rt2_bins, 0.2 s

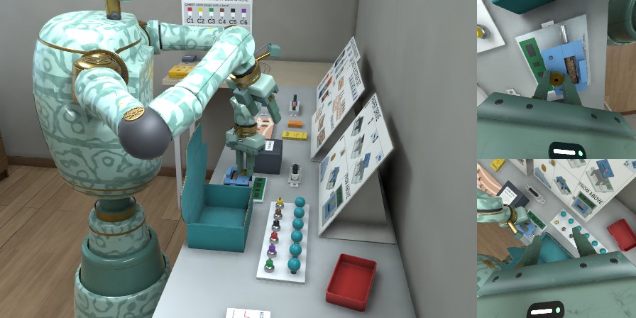R 442 -220 319, 37 37 -85, 71 -71 0, 60. L 405 -13 62, 1 0 -100, -79 62 -1, 25. Base. Camera 352 -1306 721, 2 90 -43, 100 -2 0

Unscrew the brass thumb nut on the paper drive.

0 128 128 128 128 128 128 116 128 128 128 128 129 213 255 128 128 128
